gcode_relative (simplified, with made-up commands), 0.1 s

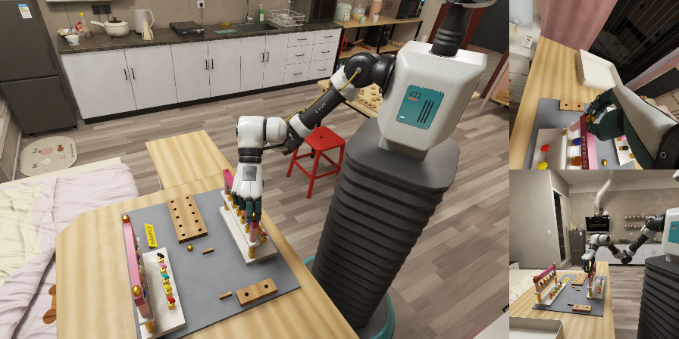R 458 -263 217, 4 7 -100, 86 51 7, 13, tips 14 33 125, 25 61 126, 6 60 125, -10 43 55, -22 42 51. Base. Camera 929 23 801, -67 -42 -62, -56 83 5

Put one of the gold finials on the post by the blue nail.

G91 G1 X0.0 Y0.0 Z0.0 A0.0 B0.0 C0.0 S24.9
M100 (thumb) 0.4 -5.1 0.0
M100 (index) 0.3 4.9 -0.5
M100 (middle) 0.0 5.2 0.0
M100 (ring) 0.0 -0.1 1.7
